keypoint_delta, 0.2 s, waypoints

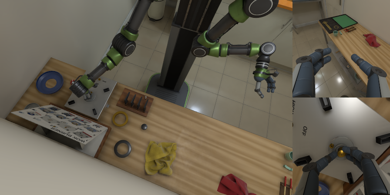R -341 1101 481, 1 100 -2, 22 -2 -98, 16, tips 0 -19 144, 12 11 146, -12 19 147. L 718 880 416, 42 57 -70, -86 0 -52, 50, tips 0 34 145, 12 -33 147, -12 -33 147. Base. Camera 1190, 4 92 39, 100 -4 0

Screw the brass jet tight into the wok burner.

R498499501485499492509500513t500502500i500497499m500499500 L499500500497500497505500502t500500500i500500499m500500499 B500500500
